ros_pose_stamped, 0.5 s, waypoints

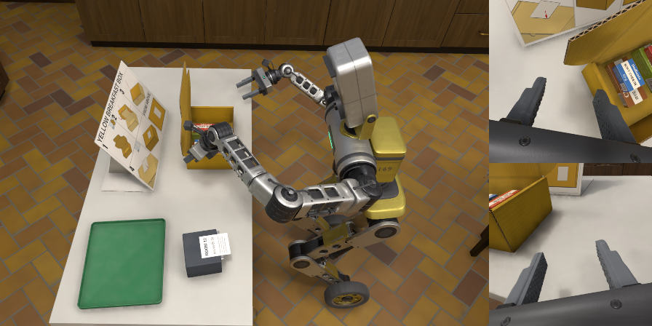R 399 -432 57, 91 30 -28, 35 -93 13, 60. L 579 23 176, 46 -34 -82, -61 -79 -1, 58. Base. Camera 460 991 1287, -4 -64 -77, -100 3 2
right_pose: {position: {x: 0.3985, y: -0.4322, z: 0.0572}, orientation: {x: -0.778, y: -0.182, z: -0.599, w: 0.054}}
right_gripper: {position: 0.0600}
left_pose: {position: {x: 0.5790, y: 0.0235, z: 0.1764}, orientation: {x: 0.904, y: -0.308, z: 0.283, w: 0.092}}
left_gripper: {position: 0.0579}
base: {forward: 0.0000, left: 0.0000, turn_left: 0.000}

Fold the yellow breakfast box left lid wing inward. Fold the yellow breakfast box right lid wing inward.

right_pose: {position: {x: 0.5022, y: -0.4071, z: 0.0863}, orientation: {x: -0.832, y: -0.247, z: -0.494, w: 0.053}}
left_pose: {position: {x: 0.5817, y: 0.0231, z: 0.1777}, orientation: {x: 0.889, y: -0.357, z: 0.265, w: 0.106}}
base: {forward: 0.0001, left: -0.0001, turn_left: 0.000}
